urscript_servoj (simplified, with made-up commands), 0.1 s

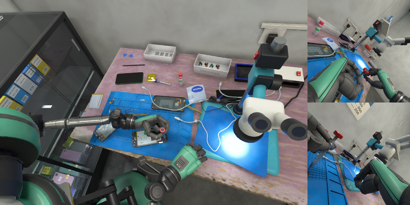R joints 24 21 -62 106 -42 -53 67, 494 46 50, 61 10 -79, 76 24 61, 0, tips 13 40 123, 21 48 125, 4 50 125, -12 51 122, -28 53 109. L joints -18 40 -9 112 138 -20 -23, 423 143 82, 23 -97 -12, -97 -23 1, 0, tips 19 -38 105, 20 -54 107, 7 -45 63, -10 -43 56, -22 -41 51. Torso joints 246. Camera 362 -77 694, 13 52 -84, 88 -45 -15
right: servoj([0.4218, 0.3633, -1.0771, 1.8462, -0.7267, -0.9313, 1.1735])
right: rq_move(255)
right: set_thumb([0.013, 0.040, 0.123])
right: set_index([0.021, 0.048, 0.125])
right: set_middle([0.004, 0.050, 0.125])
right: set_ring([-0.012, 0.051, 0.122])
right: set_little([-0.028, 0.053, 0.109])
left: servoj([-0.3105, 0.6978, -0.1520, 1.9490, 2.4113, -0.3416, -0.4085])
left: rq_move(255)
left: set_thumb([0.019, -0.038, 0.105])
left: set_index([0.020, -0.054, 0.107])
left: set_middle([0.007, -0.045, 0.063])
left: set_ring([-0.010, -0.043, 0.056])
left: set_little([-0.022, -0.041, 0.051])
set_torso([0.246])

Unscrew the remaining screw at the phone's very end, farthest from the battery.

right: rq_move(254)
right: set_thumb([0.015, 0.042, 0.123])
right: set_index([0.022, 0.050, 0.125])
left: servoj([-0.3795, 0.5915, -0.1234, 2.0018, 2.3810, -0.2303, -0.4584])
left: set_thumb([0.021, -0.053, 0.096])
left: set_index([0.022, -0.039, 0.096])
left: set_ring([-0.011, -0.043, 0.056])
left: set_little([-0.021, -0.041, 0.052])
